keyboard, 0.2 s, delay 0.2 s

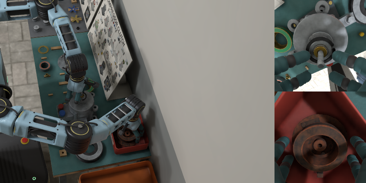R 162 1513 802, 0 100 0, -87 0 49, 101, tips 19 -59 131, 19 58 131, -19 58 131, -19 -58 131. L -72 1390 892, 0 100 0, -24 0 -97, 30, tips 19 24 110, 19 -22 109, -19 -22 109, -19 22 109. Base. Camera 1553, 11 82 55, 99 -13 0

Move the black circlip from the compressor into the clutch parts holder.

R> a2 r24 s1 q1 z11 index 0 1 -1 ring 0 -2 -1 L> z6
